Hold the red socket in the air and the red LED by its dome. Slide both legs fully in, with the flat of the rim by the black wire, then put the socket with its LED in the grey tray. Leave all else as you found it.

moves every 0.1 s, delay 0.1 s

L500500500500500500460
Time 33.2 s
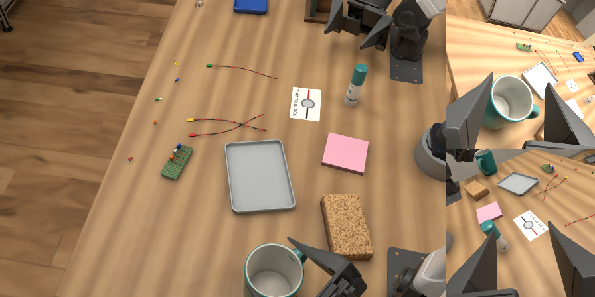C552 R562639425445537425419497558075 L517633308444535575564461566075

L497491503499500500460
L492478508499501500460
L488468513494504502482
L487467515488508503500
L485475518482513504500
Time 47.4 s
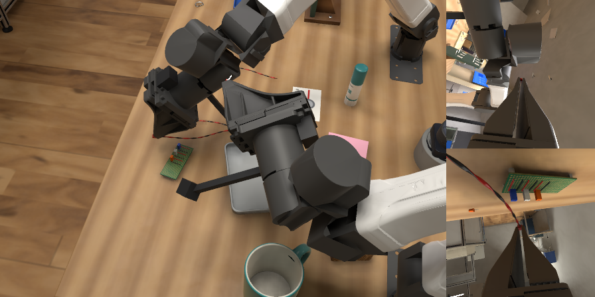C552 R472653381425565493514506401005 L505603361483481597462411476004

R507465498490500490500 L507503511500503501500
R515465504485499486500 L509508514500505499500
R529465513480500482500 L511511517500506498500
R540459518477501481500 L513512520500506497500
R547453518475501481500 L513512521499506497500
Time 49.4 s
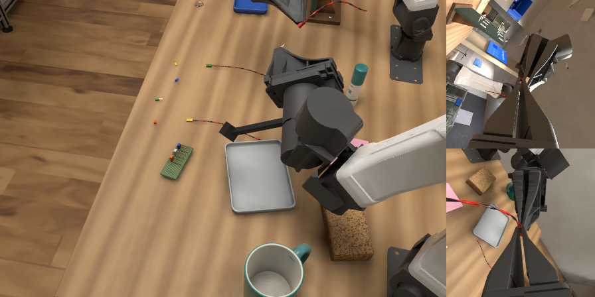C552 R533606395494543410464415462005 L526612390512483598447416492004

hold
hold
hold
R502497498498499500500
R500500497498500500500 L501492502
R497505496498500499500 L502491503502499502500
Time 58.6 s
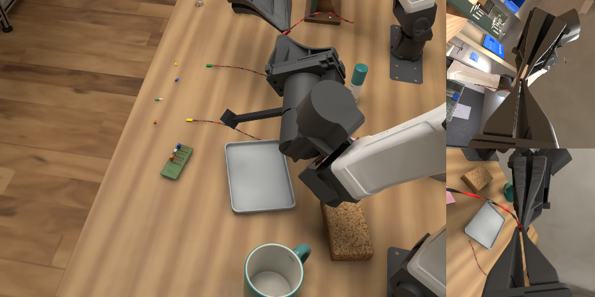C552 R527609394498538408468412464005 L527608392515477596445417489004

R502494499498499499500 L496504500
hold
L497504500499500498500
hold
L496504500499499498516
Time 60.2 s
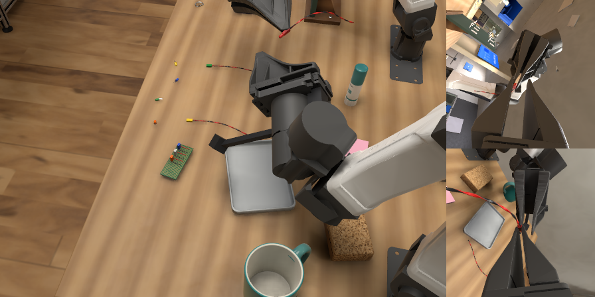C552 R527609393499539408471412463005 L517612384502480598445418484020

R491525476513490519500 L455475463504483506500
R490529473515489523500 L457471459504483507500
R489531471516488524500 L460470457503483507500
R489533470517488525500 L466469456503483507500
R488534470517487525500 L470472456502484506500
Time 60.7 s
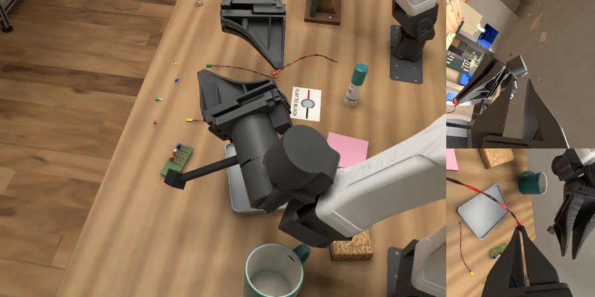C552 R524623381497561421509421439005 L494603363473475593460415465020

R488534470517487525500 L474475455502485506500
R486533470517488526500 L477477454501485506500
R487532470517488526500 L482479457501486506500
R487532469517487525500 L485478459501487506500
R488531470516488524500 L488479462501488505500
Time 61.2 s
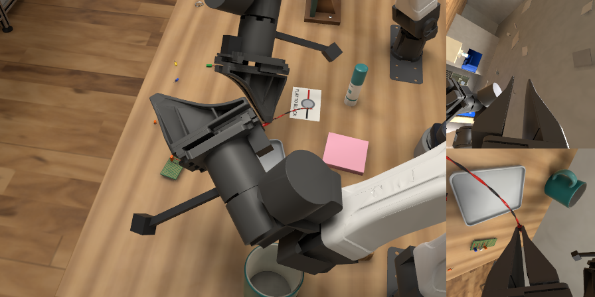C552 R519637369485578439546451426005 L483595344455471584475413457020

R489530472515488523500 L491478464501489505500
R491528476514489521500 L494480468500490505500
R492528479512491518500 L495482472500491504500
R493529482509494513500 L497487482
R495531484506496508500 L498491491
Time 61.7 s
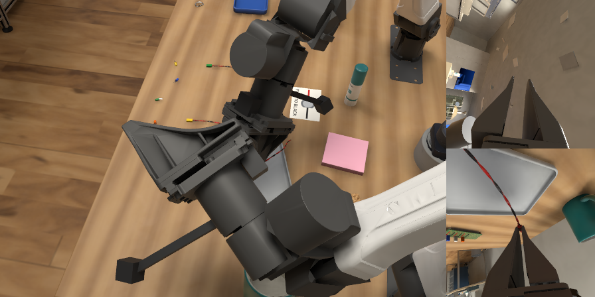C552 R515650358466583455570491429005 L478588329443468576488412454020

R498526490
hold
hold
hold
R498518501502499501500
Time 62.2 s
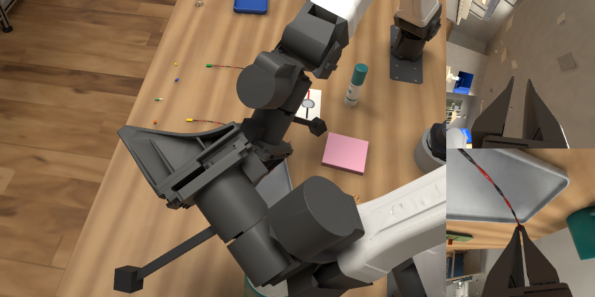C552 R513656354461582458573499431005 L478588327442467575490412453020

R496526503
R496529503502499501500
R496524503
R496517503
hold
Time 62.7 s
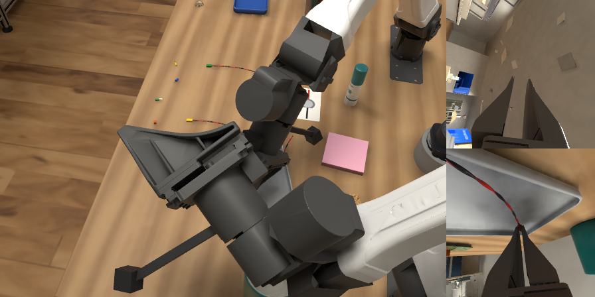C552 R512663354461582458574500432005 L478588327442467575490412453020

hold
hold
R497510504501501500511
hold
hold
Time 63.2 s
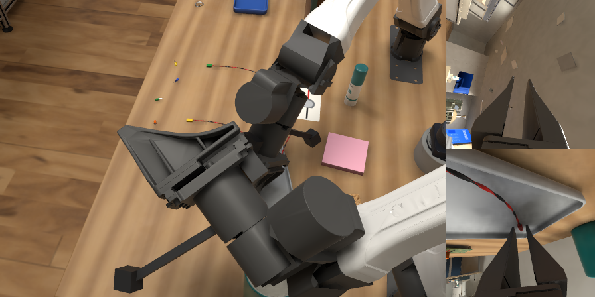C552 R512664354460581457573500432016 L478588327442467575490412453020

hold
R498501504
R498487504
R501470505
R503452506500500501500
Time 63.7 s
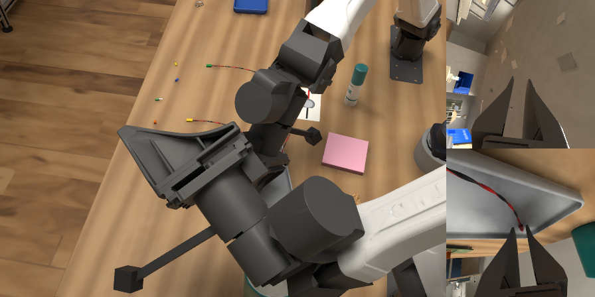C552 R513662355462583459574500432016 L478588327442467575490412453020

R504439507
R504437505497500503500
R502449504
R501469503
hold
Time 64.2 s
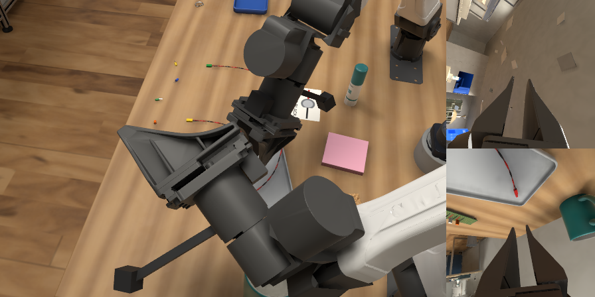C552 R515643357462582458574500433016 L478588327442467575490412453020

R501491502
hold
hold
R501491501499500501500
hold
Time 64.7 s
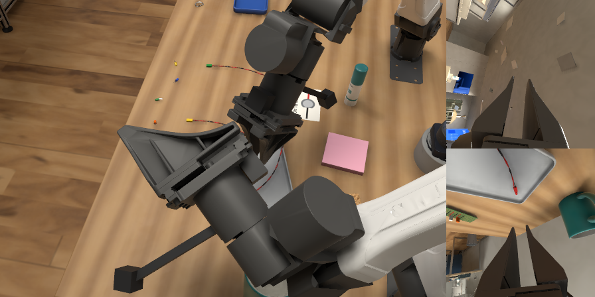C552 R515642357462582458574500433016 L478588327442467575490412453020

hold
hold
hold
hold
hold
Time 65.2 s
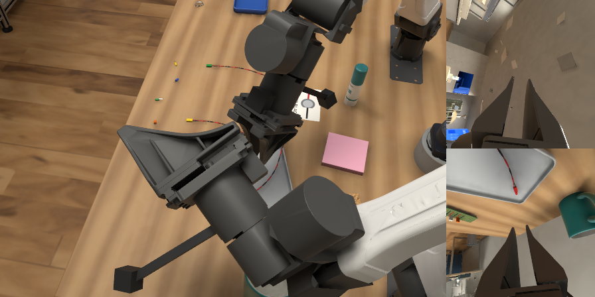C552 R515642357462582458574500433016 L478588327442467575490412453020

hold
hold
hold
hold
hold
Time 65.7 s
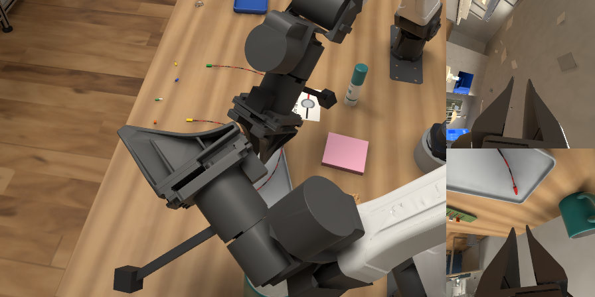C552 R515642357462582458574500433016 L478588327442467575490412453020

done
